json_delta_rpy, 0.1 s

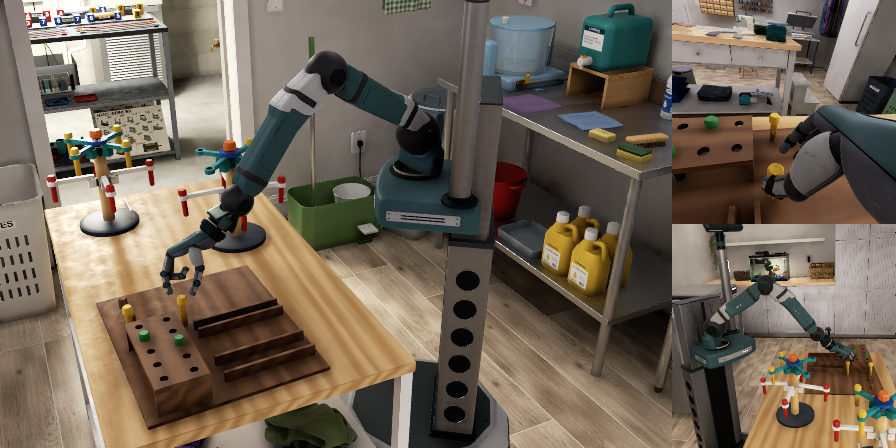R 540 493 106, -6 55 -83, 99 11 0, 22, tips 15 21 124, 15 72 125, 6 43 74. Base. Camera -40 1785 978, 15 -88 -46, -98 -17 0

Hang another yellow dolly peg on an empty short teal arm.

{"arm": {"position": {"x": 0.1, "y": 0.1, "z": -6.0}}}
